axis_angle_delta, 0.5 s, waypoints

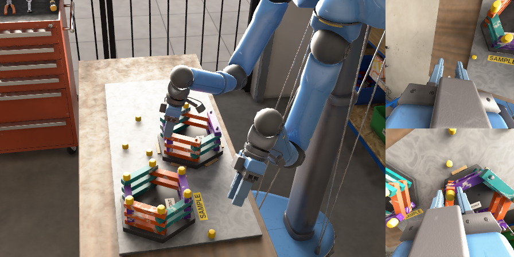R 542 90 1020, 18 -4 -98, -26 -97 0, 35. L 425 517 1108, 41 36 -84, 1 -92 -39, 32. Base. Camera 744 1328 2020, -18 -76 -62, -98 19 4

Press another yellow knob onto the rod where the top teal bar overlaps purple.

right position: 2.6 -1.4 3.0; rotation: 0.29 -0.42 0.86 6.4
left position: 0.0 0.0 0.0
base: 0.0 0.0 0.0
